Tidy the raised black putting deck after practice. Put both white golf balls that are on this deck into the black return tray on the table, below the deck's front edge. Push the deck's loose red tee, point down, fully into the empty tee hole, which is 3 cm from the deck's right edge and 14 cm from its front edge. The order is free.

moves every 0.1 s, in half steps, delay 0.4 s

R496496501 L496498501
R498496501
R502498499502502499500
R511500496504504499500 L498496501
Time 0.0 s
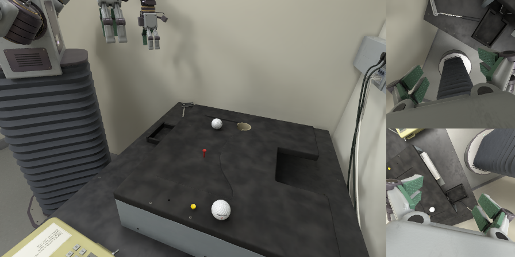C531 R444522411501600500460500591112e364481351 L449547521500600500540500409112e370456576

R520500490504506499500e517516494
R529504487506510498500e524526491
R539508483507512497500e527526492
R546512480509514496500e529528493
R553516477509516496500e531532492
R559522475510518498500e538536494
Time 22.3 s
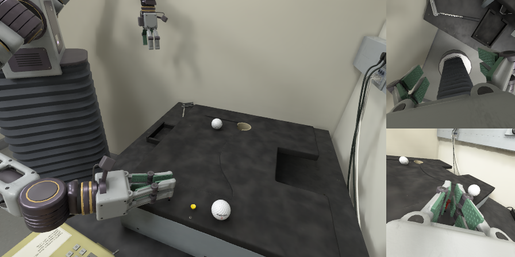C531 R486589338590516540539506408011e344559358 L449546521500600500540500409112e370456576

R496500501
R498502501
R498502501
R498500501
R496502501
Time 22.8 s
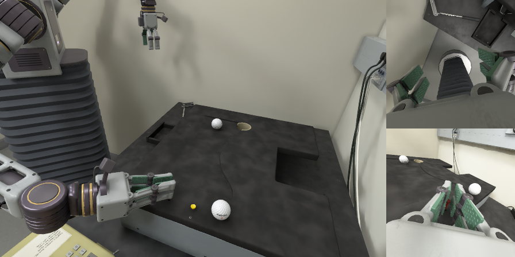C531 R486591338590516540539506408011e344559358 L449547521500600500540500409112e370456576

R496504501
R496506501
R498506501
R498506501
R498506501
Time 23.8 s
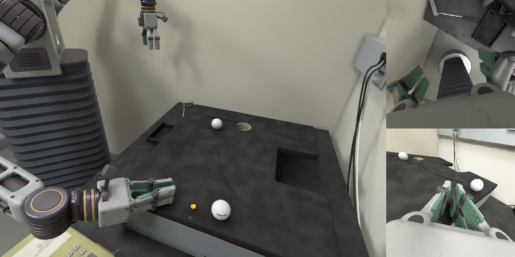C531 R486595338590516540539506408011e346561359 L449546521500600500540500409112e370456576

R498496501
hold
hold
hold
hold
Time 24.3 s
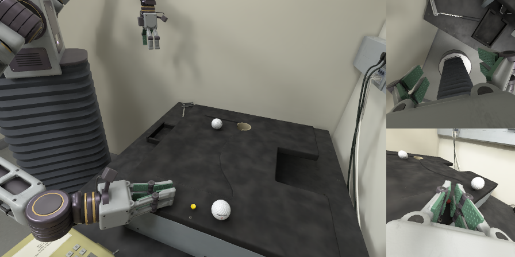C531 R486597338590515540539506408011e346563360 L449546521500600500540500409112e370456576

hold
R496496501500500500540
R496496501500500500540
R498496501499500498540
R498496501499500498537
hold
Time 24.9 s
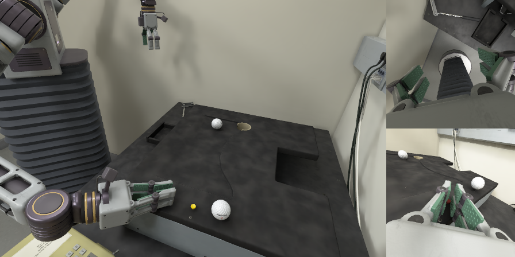C531 R486597338590516540539506408011e346562359 L449546521500600500540500409112e370456576

hold
R496490501
R496478501
R498456501497500503500
R502434499494500507500
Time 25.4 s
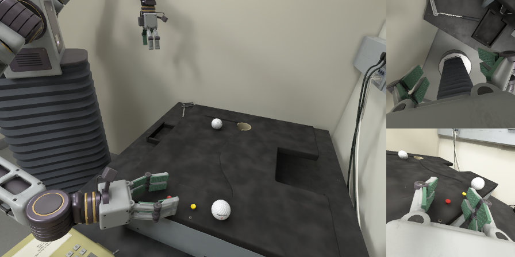C531 R486596338590515540540506408066e346563360 L449546521500600500540500409112e370456576

R506432500492500514500
R508450499487500522500e508430465
R512470498482498526500e519428467
R513484495479498529500e528418466
R513492495479500529500
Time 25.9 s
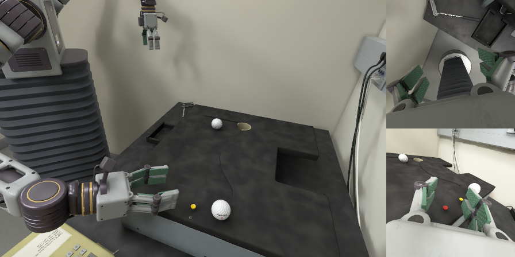C531 R487588338590519539539505408066e344557356 L449546521500600500540500409112e370456576

R514494497481500529500
R514492497481500529500
R514494497482500531500
R514494497484502532500
R516494496484502532500
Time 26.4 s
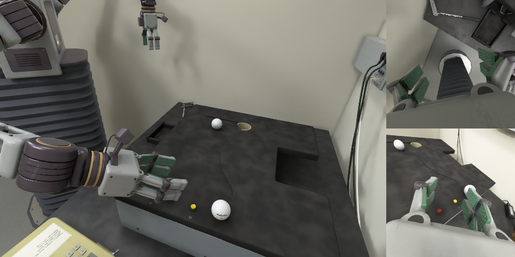C531 R490582337581547534539500408066e348535347 L449547521500600500540500409112e370457576

R517494494484502532500
R517492494484502530500
R519492493484502530500
R519492495482502532500
R524490495482502532500
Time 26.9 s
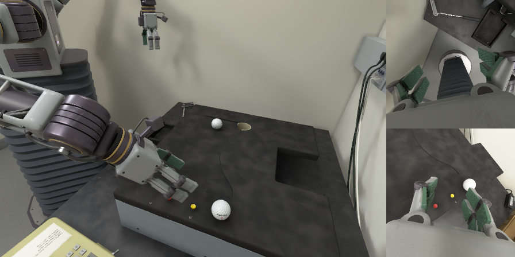C531 R495581336563573524539496408066e362515344 L449546521500600500540500409112e370456576

R527490492482502531500
R531490490483502528500
R534492489483502528500
R541496489484504525500
R545506489486504518500
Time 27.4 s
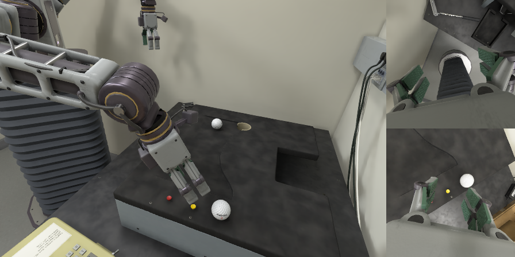C531 R501580334538592510539494408066e380510346 L449546521500600500540500409112e370456576

R539508489487502511500
R525506493491500505500
R514500497494500502500
hold
R498494501
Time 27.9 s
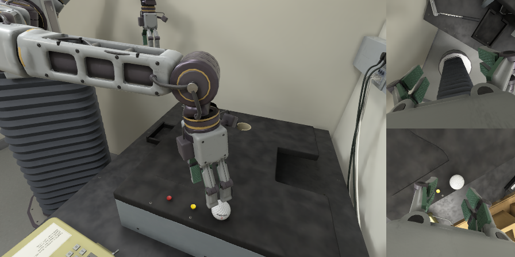C531 R513581330515599496538491408066e405516355 L449547521500600500540500409112e370456576

hold
hold
R498506501
R497518499
R499534498
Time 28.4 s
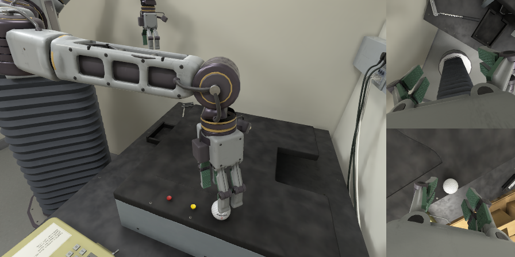C531 R517582329511599492538488408066e412518360 L449546521500600500540500409112e370456577

R501544497
R502542499
R499534498
R498524501
R497512499
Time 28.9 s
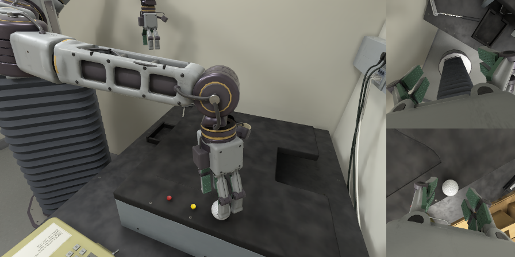C531 R517587328511599492538488408066e413519361 L449546521500600500540500409112e370456577

hold
hold
hold
R496496501502500499464
hold
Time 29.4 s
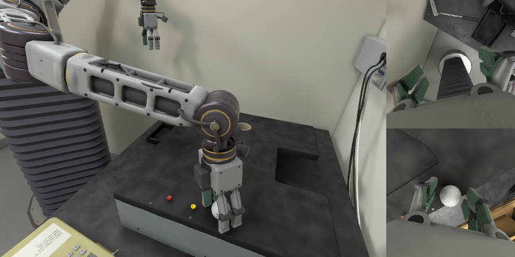C531 R519597328511599492538488408066e416522364 L449547521500600500540500409112e370456577

hold
hold
hold
hold
hold
hold
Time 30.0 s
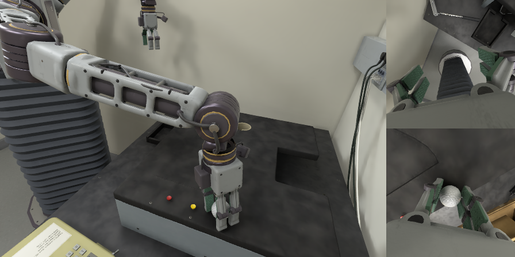C531 R519597328512599493538489408040e416522364 L449546521500600500540500409112e370456577

R495488504
R495476504
R492458514500498500500
R485442534500494500500
R479446557500490500500
R474468576501488504500
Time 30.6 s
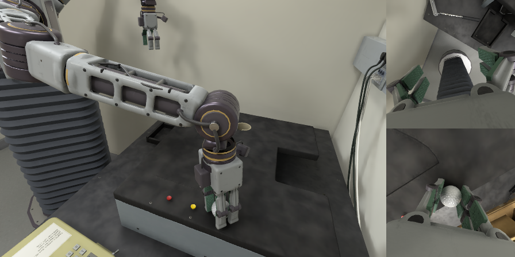C531 R519596328512599493538489408039e416522363 L449547521500600500540500409112e370456577

R470486591501486504500
R469496599501484504500
R467498605502484506500
R465498605502484506500
R465496605501484504500
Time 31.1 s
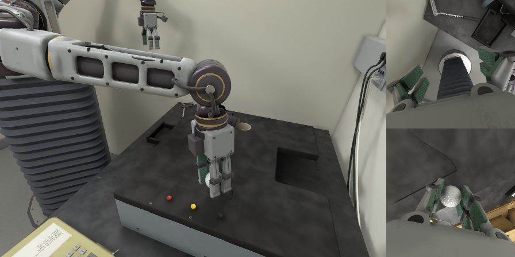C531 R514585342512599493546488412039e408517357 L449546521500600500540500409112e370456577

R465496605503484503500
R466498607504484505500
R466498607502482506500
R466498607501482504500
R468498606501484504500
